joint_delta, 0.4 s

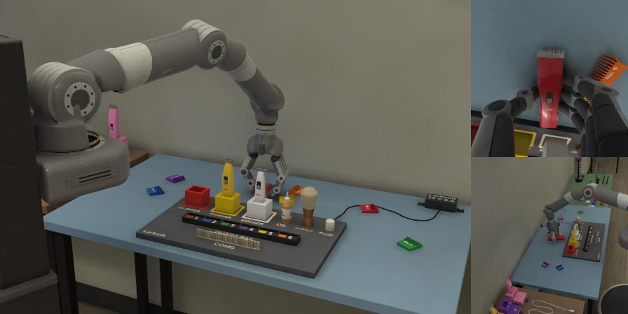R joints -5 76 15 54 -38 68 56, 740 130 27, -8 -5 -100, 59 -80 0, 36, tips 0 -30 175, 30 30 178, 0 29 178, -30 30 177. Torso joints 867. Base. Camera -419 -1117 732, 60 72 -33, 77 -64 0

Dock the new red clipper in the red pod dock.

R502463499525503513495483t500519494i500488497m500490497r500490498 B500500500
